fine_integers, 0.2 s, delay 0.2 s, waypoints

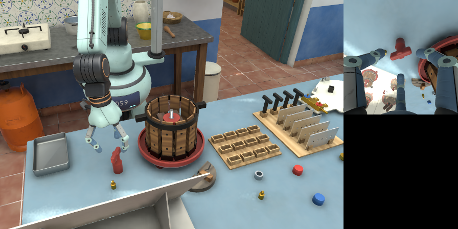R 482 -122 117, 8 8 -99, -7 99 7, 69, tips 0 -43 146, 37 21 146, -37 21 146. Base. Camera 1129 -180 687, -75 29 -59, 36 93 1
48198,-12191,11657,-1037,30501,1164,6929,0,-4289,14635,3690,2128,14613,-3673,2129,14648,0,0,0

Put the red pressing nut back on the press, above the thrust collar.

48394,-12019,11030,-4435,31050,45,6975,0,-4308,14639,3722,2141,14618,-3692,2145,14653,-66,47,-4
